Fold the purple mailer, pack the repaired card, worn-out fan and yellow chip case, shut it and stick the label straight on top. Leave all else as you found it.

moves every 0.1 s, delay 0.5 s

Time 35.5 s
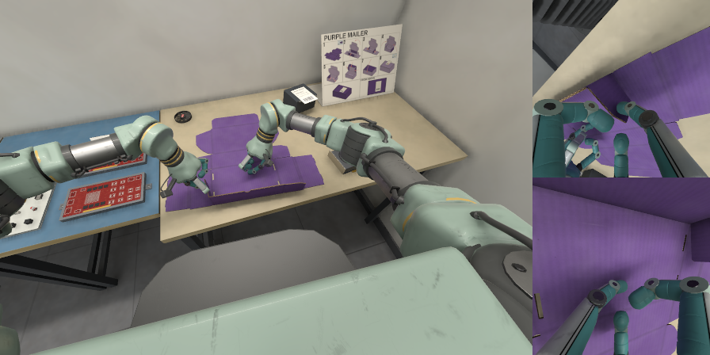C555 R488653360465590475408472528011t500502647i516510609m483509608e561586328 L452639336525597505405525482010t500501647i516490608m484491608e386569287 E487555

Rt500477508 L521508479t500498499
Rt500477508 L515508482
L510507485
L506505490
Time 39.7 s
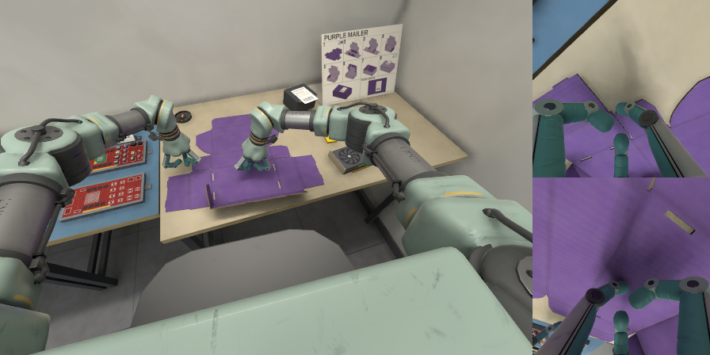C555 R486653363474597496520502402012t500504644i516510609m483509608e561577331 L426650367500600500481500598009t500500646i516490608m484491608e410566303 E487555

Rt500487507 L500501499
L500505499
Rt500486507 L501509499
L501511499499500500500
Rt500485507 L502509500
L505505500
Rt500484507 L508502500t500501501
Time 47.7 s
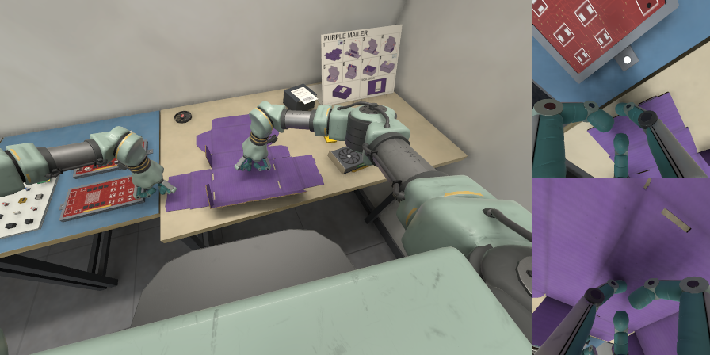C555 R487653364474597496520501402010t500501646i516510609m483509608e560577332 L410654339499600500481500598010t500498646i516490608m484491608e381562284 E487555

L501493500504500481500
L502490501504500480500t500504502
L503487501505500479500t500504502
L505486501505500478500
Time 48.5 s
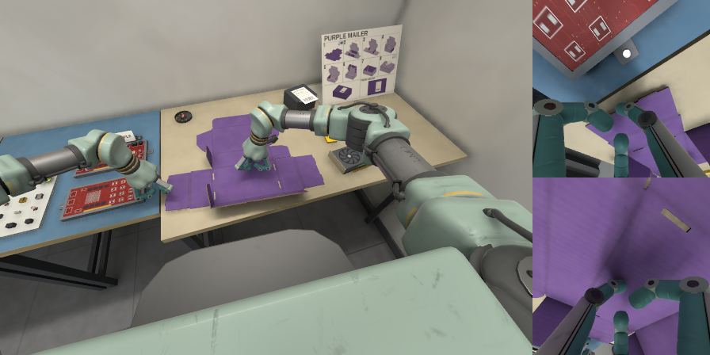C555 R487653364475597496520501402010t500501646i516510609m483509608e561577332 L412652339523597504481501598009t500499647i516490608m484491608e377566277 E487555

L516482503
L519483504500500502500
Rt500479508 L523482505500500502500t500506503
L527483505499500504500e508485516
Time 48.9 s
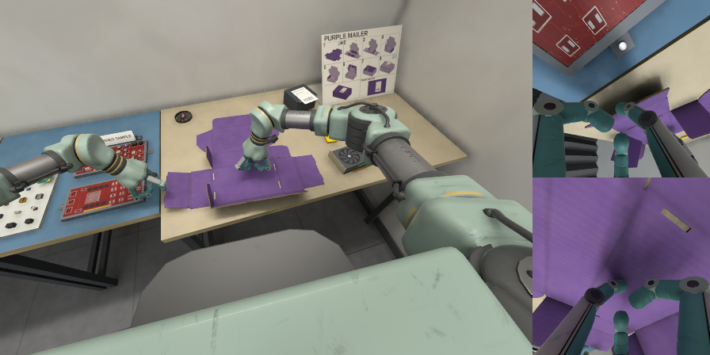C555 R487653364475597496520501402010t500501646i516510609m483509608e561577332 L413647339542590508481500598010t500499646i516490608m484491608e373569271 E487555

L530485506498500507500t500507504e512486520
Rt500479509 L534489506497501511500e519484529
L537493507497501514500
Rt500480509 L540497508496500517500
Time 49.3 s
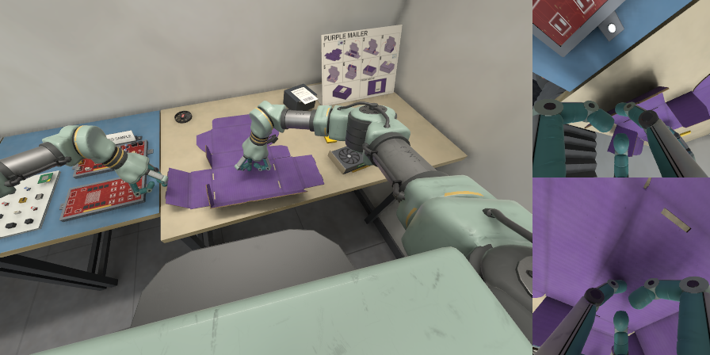C555 R487653364474597496520501402010t500501646i516510609m483509608e561577332 L417642340540591508481500598010t500499645i516490608m484491608e373565272 E487555

Rt500480509 L541500508496500519500
L540506508496500520500t500501501
L537510507497500519500t500500501
Rt500481509 L529512505498500515500t500499500
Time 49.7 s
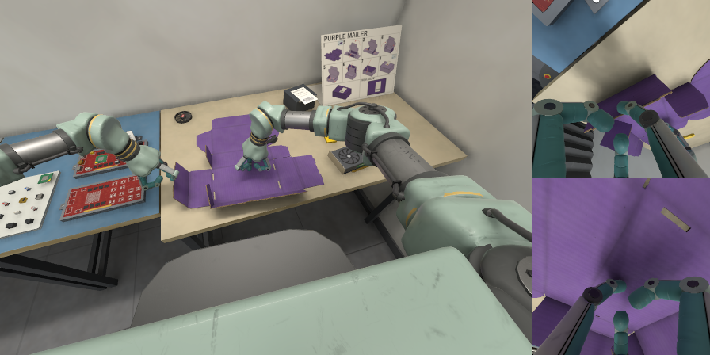C555 R487653364474597496520501402009t500500645i516510609m483509608e561577332 L426637342532594506481500598011t500503648i516490608m484491608e375561277 E487555

L521511504498500511500
L511507502
L503502500500500501500t500499499
L490493497502500493500t500499499
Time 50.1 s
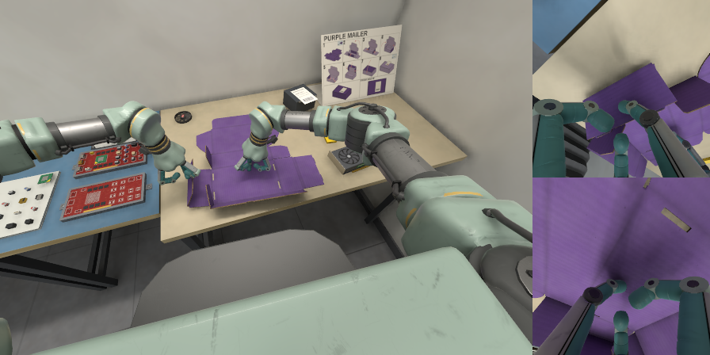C555 R487653363474597496520501402009t500500645i516510609m483509608e560577332 L437638344512599502481501598011t500504649i516490608m484491608e387556290 E487555

L476485495503500486500t500498498
L461482492502500487500
L452482490t500498499
Rt500481509 L452485490
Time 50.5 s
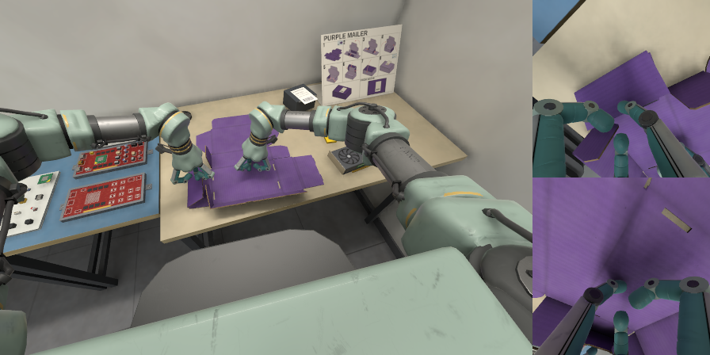C555 R486653363474597496520501402010t500501645i516510609m483509608e560577332 L443641345500600500481500598011t500502648i516490608m484491608e398555298 E487555

L457486492500498497500
L465491496499486490500
Rt500482509 L471495500497472480500
L474500503494462472500
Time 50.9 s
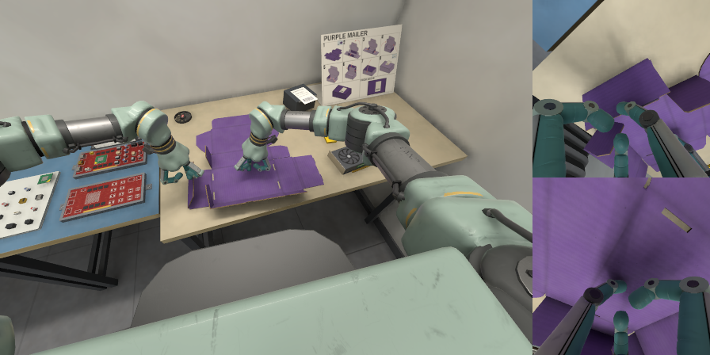C555 R487653363474597496520501402010t500501645i516510609m483509608e560577332 L436637343512599502481500598009t500500646i516490608m484491608e389555292 E487555

Rt500481509 L476501505492460470500
L483501504493471478500
L492499503496484488500
Rt500479509 L499499501
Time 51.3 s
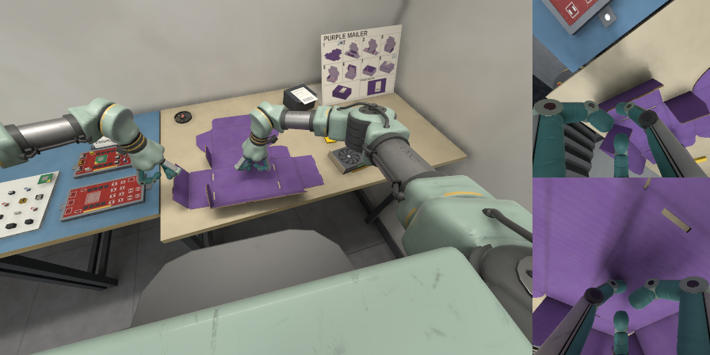C555 R486653363474597496520501402010t500501646i516510609m483509608e560577332 L422633341518598503474502597009t500499646i516490608m484491608e379554282 E487555

hold
hold
Rt500478508
hold
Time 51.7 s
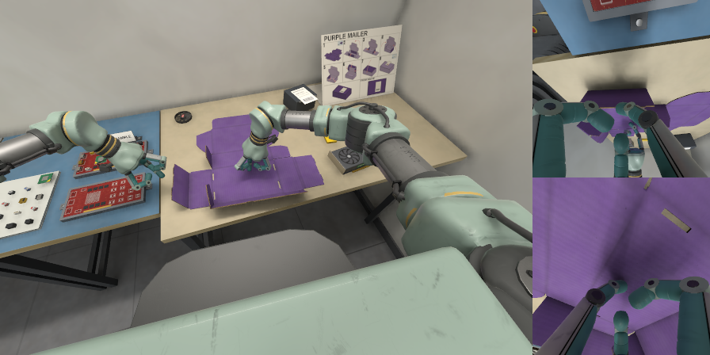C555 R487653364474597496520501402010t500502646i516510609m483509608e561577332 L416634343545589508442522578009t500499646i516490608m484491608e373562273 E487555

hold
Rt500480508 L501500499
Rt500479509
hold
hold
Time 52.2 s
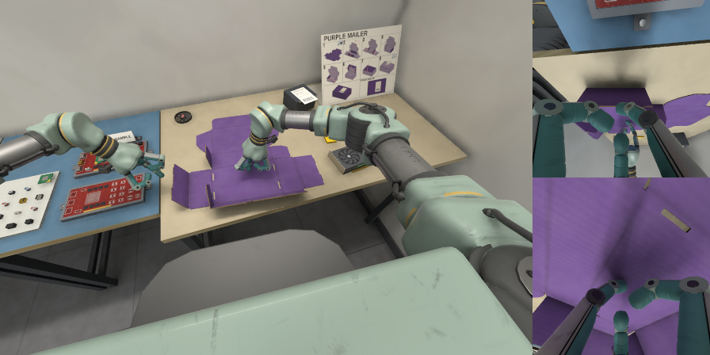C555 R487653364474597496520501402010t500501646i516510609m483509608e560577332 L415633343546588509440524577009t500499646i516490608m484491608e372563272 E487555

Rt500480509 Lt500501501i500500501
Lt500512505i503498511m497498511
Lt500538509i518490531m483490531
Lt500559506i540477538m460477538
Lt500564497i549472526m451472526
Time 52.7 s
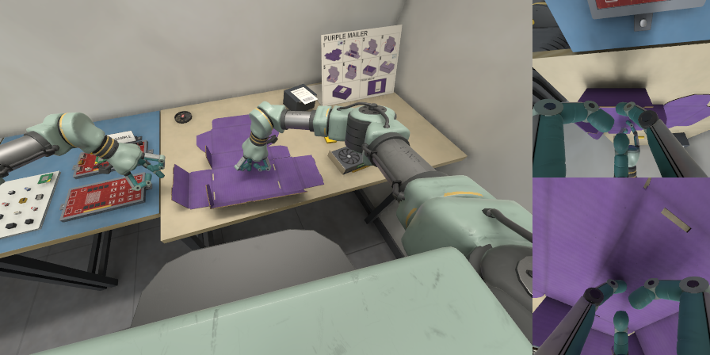C555 R487653363474597496520501402010t500500646i516510609m483509608e560577332 L416634343546588509440523577009t500499646i516490608m484491608e372563272 E487555

Li536480510m464479510
Lt500526492i517490500m483490500
Li508495498m492495498
hold
Rt500481509 Lt500497499i499501499m502501499
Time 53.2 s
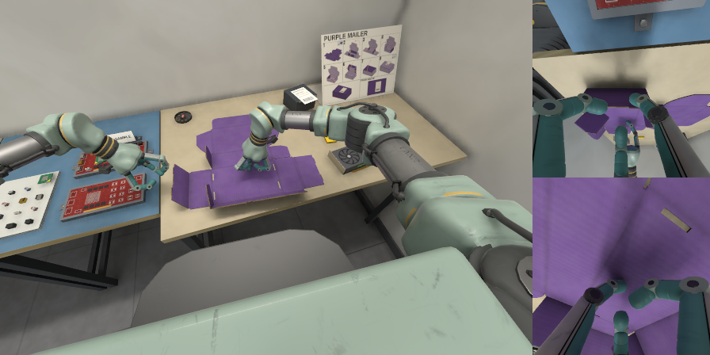C555 R487653363474597496520501402010t500501646i516510609m483509608e560577332 L416634343546588509440523577055t500534655i532481638m468482638e372563272 E487555

Lt500489503i487508504m513508504
Lt500473506i481511505m519511505
Rt500480509 Lt500473505i481511504m519511504
Li481511502m519511502
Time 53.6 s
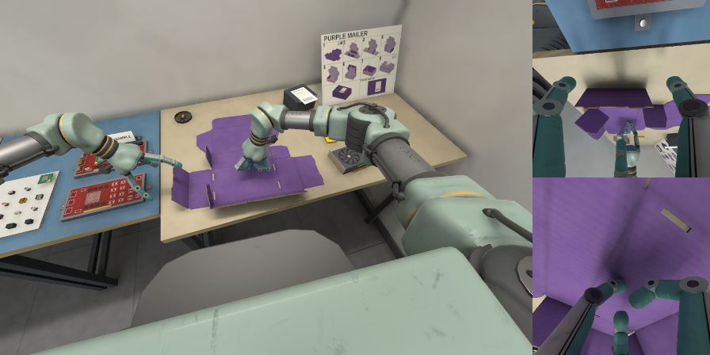C555 R487653363474597496520501402010t500501646i516510609m483509608e560577332 L416634343546588509440523577141t500580648i568461648m432461648e372563272 E487555

Lt500489500i484509501m516509501
Lt500492499i487508499m513508499
Lt500492498i490506498m510506498
Lt500490497i493504498m507504498
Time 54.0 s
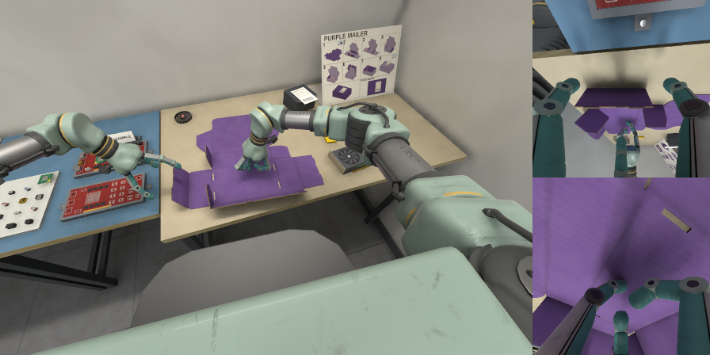C555 R487653364474597496520501402010t500501646i516510609m483509608e560577332 L416634343546588509440523577122t500569650i560465650m440466650e372563272 E487555

Lt500489496i493504497m506504497
Lt500491496i494503497m506503497
Lt500494497i495503497m505503497
Rt500479509
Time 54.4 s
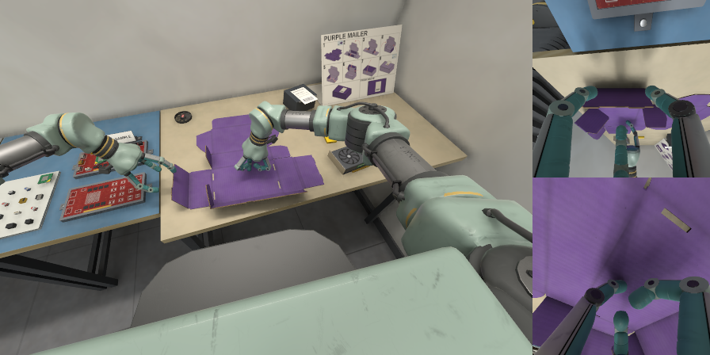C555 R487653364474597496520501402010t500501646i516510609m483509608e560577332 L416634343546588509440523577076t500547652i540477652m461477652e372563272 E487555

hold
hold
L511510503
L521522505
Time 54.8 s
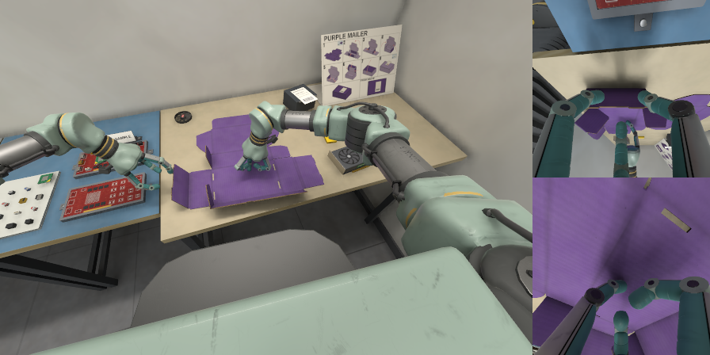C555 R487653364474597496520501402010t500501646i516510609m483509608e560577332 L416634343546588509440523577054t500535648i531482648m469483648e372563272 E487555

L527534506
L524537505
L516528503
L508515501
hold
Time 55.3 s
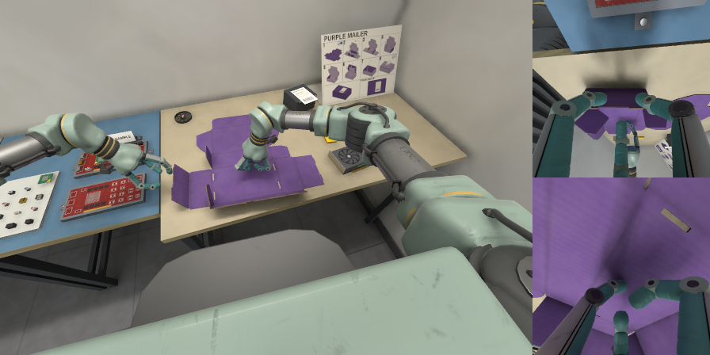C555 R487653364474597496520501402010t500501646i516510609m483509608e560577332 L417635343546588509440524577048t500532646i528484647m472484647e372563272 E487555

hold
hold
Lt500490500i492505500m509505500
Lt500489503i492504502m508504502
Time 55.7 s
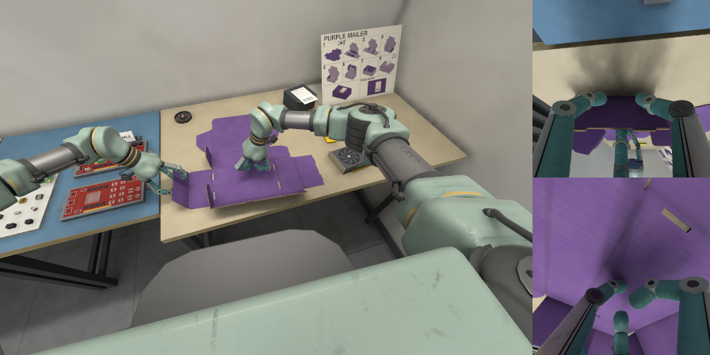C555 R487653363474597496520501402010t500501646i516510609m483509608e560577332 L424646344546588508440524577048t500532646i528484647m472484647e377570276 E487555

Lt500488502i492504502m508504502
Lt500486499i491505500m509505500
Lt500483496i489506498m511507498
Li488507497m512507497
Li488507497m512507497
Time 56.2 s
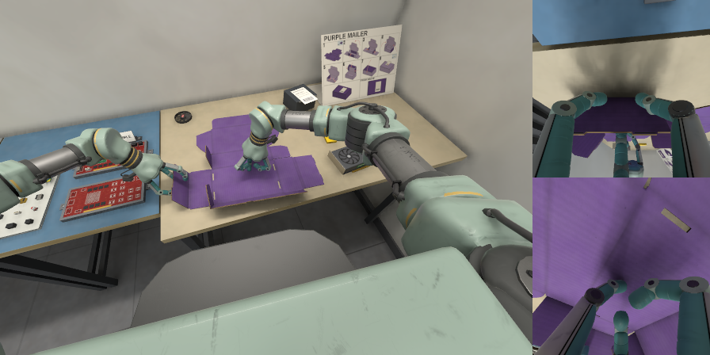C555 R487653364474597496520501402010t500501646i516510609m483509608e560577332 L424647345546588509440523577045t500530646i527485647m473485647e377570276 E487555

Lt500497499m510506496
Lt500495498i495503498m513508494
Lt500493497
Rt500479508 Lt500491496
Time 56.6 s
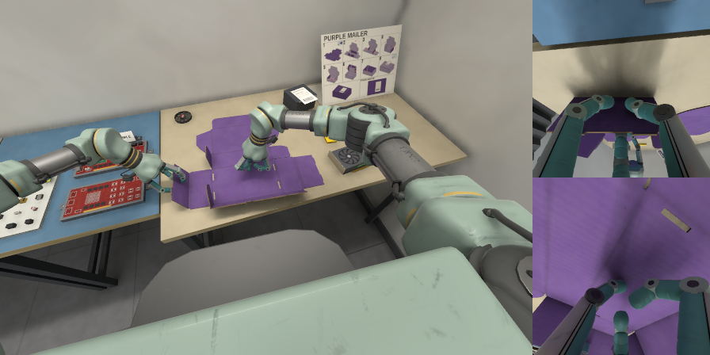C555 R487653364474597496520501402010t500501646i516510609m483509608e560577332 L424647344546588509440523577016t500512647i516491648m485491648e377570276 E487555

Lt500489495
Lt500489494
Rt500479509 Lt500489494
L503497500
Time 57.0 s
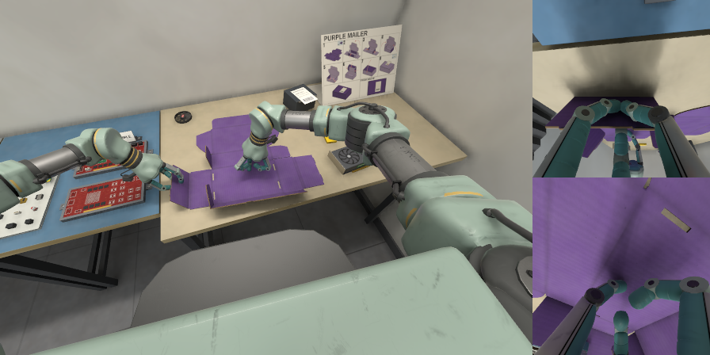C555 R487653364474597496520501402010t500501646i516510609m483509608e560577332 L424647344546588509440524577002t500507646i508496646m490494647e377570276 E487555

L506493500500500501500
L509487501500500503500
Rt500480509 L511483502499500506500
L515478502498501509500e507478515
L519475503497501512500e511472520
L523472504497500514500
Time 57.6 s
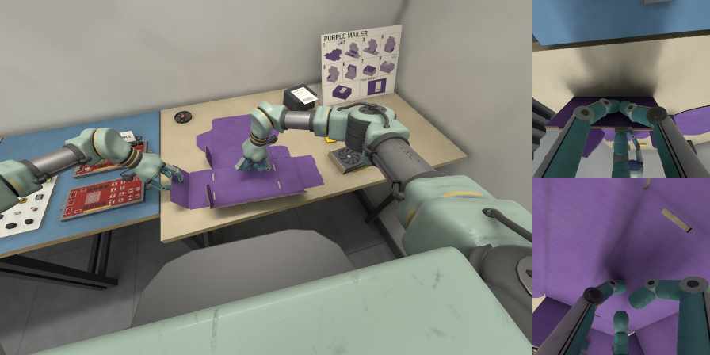C555 R487653363474597496520501402010t500500645i516510609m483509608e560577332 L424646345546588509440524577001t500505646i508495646m491494648e377570276 E487555

L527472505497500516500
L533473506497500518500
L538476507496500519500
Rt500481509 L541480508496500520500
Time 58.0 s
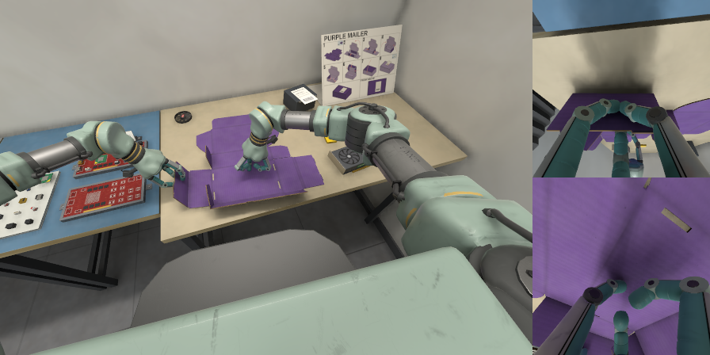C555 R487653363474597496520501402010t500500645i516510609m483509608e561577332 L427642345541591508439521576001t500505646i508495646m490494648e378566278 E487555

L544485508495500522500
L538490507496500519500t500499498i495504497
L526495504i491506495
Rt500481509 Lt500499497i488508493
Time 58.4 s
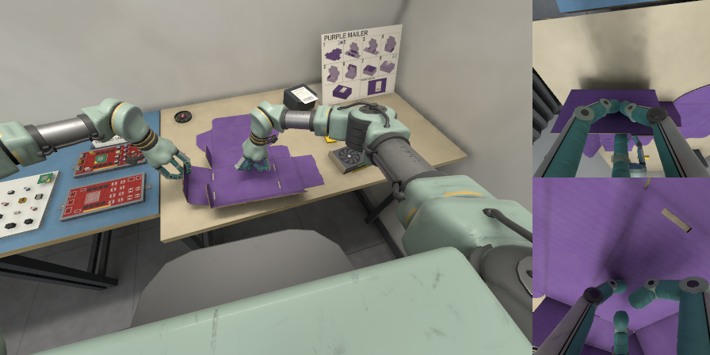C555 R487653363474597496520501402010t500500645i516510609m483509608e561577332 L435633346525597505436512576002t500505646i508495646m489493649e384556287 E487555

Lt500497497i486508492
Rt500482509 L500502501500501499500t500495498i485506492
Lt500492498i484504491
hold
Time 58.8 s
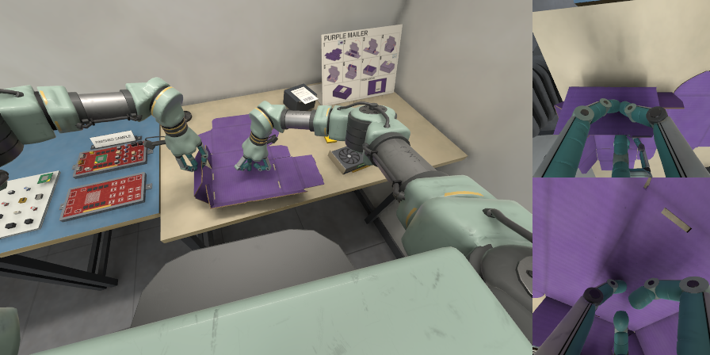C555 R487653363474597496520501402010t500500645i516510609m483509608e561577332 L447627349500600500434500575003t500505645i508495646m488492649e401546300 E487555

Lt500507500i508493501m496498500
L502502500t500510498i507494500m490495501
Rt500480508 Li507494500m491497499
Lt500510497i507494499m490496500
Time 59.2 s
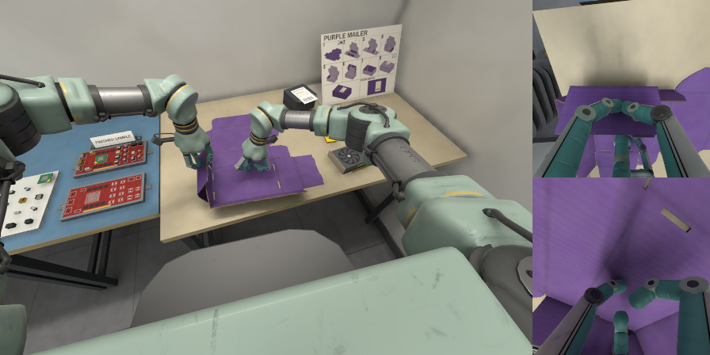C555 R487653364474597496520501402010t500501646i516510609m483509608e560577332 L449627349496600499434498575002t500507644i507499645m488494649e405545303 E487555

Lt500511501i506493499m488493501
Lt500508502i506493499m486491502
Lt500504502i509492500m486491501
Lt500500501i512491502m488493500
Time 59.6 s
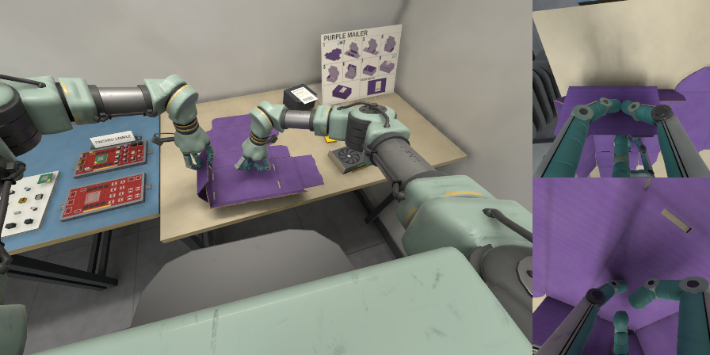C555 R486653364474597496520501402010t500502646i516510609m483509608e560577332 L449627349496600500435497576010t500511644i511495645m485492649e405545303 E487555

Li514492504
Li508497503
Rt500480509 Li499503502
Li493506500
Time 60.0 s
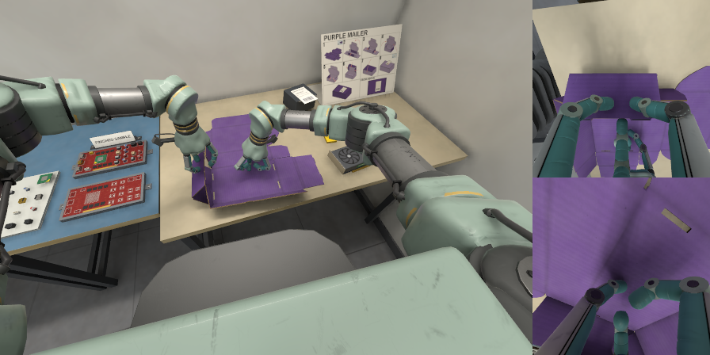C555 R486653363474597496520501402010t500501646i516510609m483509608e560577332 L450627349496600500435498576035t500523644i518488644m471485650e405545302 E487555

Lt500499500i492505499
Rt500479509 Li494504499
Li496502499
Rt500479508 Li494503498
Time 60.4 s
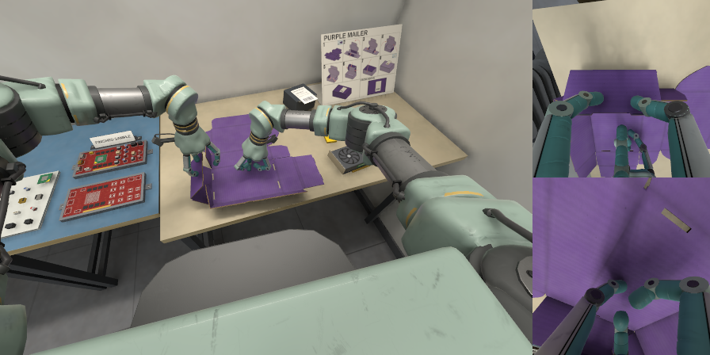C555 R486653363474597496520501402010t500501646i516510609m483509608e560577332 L450627349496600500435498576055t500524645i532480647m460478650e404545302 E487555

Lt500501500i493503498
Li493503498
Rt500480508 L499500501i495501499
Li499499500
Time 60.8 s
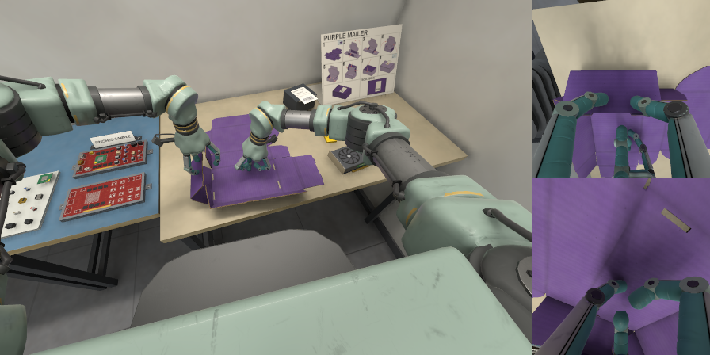C555 R486653363474597496520501402010t500501646i516510609m483509608e560577332 L449627349496600500435498576049t500523645i525486647m460478650e404545302 E487555

Li503496501
Rt500480509 Li507494502
Li510493503
Li511494503
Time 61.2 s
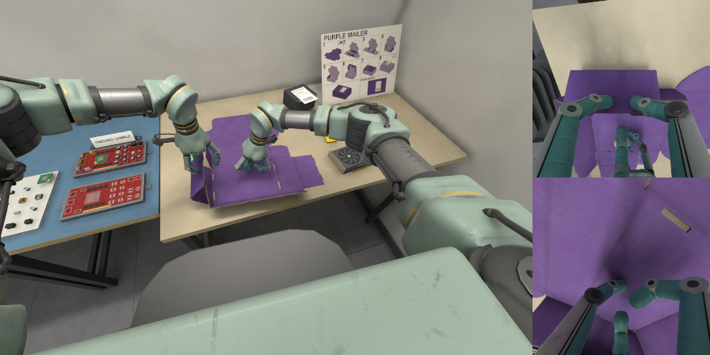C555 R486653363474597496520501402010t500500646i516510609m483509608e560577332 L449627349496600499435498576045t500524645i519489645m460478650e404545302 E487555

hold
Li501501500
L496498499501500496500t500499500i495504498
Rt500481509 L486496497502500487500i493505498
